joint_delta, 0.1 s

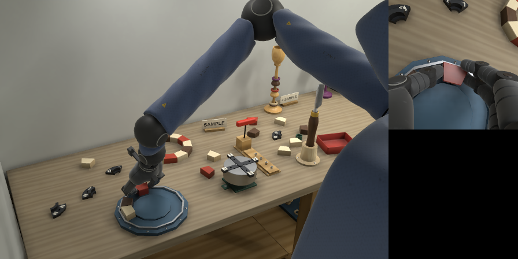R joints 113 -11 -122 98 -65 -13 -82, 769 220 870, 55 -7 -83, 13 -98 17, 31, tips 0 -28 176, 15 22 176, -15 29 178. Torso joints 621. Base. Camera -275 655 1717, 74 -46 -49, -53 -85 0

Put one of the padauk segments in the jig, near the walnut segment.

R494498496498502495500485t500506498i500501500m500490497 B500500500
